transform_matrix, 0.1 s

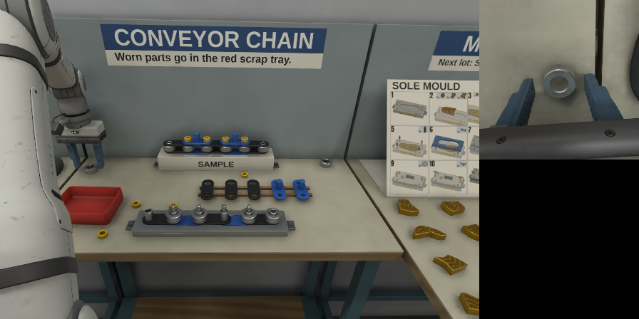R 637 229 27, 0 0 -100, -2 100 0, 54. Camera -73 -183 457, 87 -1 -50, 0 -100 2
matrix: -1.000 -0.018 0.002 0.637 -0.018 1.000 -0.002 0.229 -0.002 -0.002 -1.000 0.027; gripper: 0.054

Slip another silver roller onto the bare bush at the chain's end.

matrix: -1.000 -0.018 0.003 0.638 -0.018 1.000 -0.001 0.229 -0.003 -0.001 -1.000 0.017; gripper: 0.032
